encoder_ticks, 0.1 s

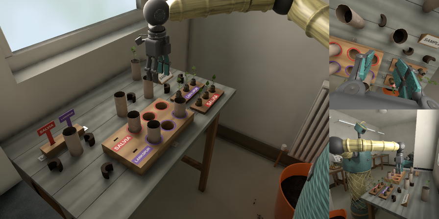R joints 104 42 79 99 100 87 -127, 768 -160 1003, -1 0 -100, 6 -100 -1, 60. Torso joints 613. Camera 258 434 1451, 49 -61 -62, -78 -62 0
3229,2521,2951,3174,3190,3039,603,60,613

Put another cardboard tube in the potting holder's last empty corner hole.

3210,2496,2953,3090,3177,3036,546,60,614
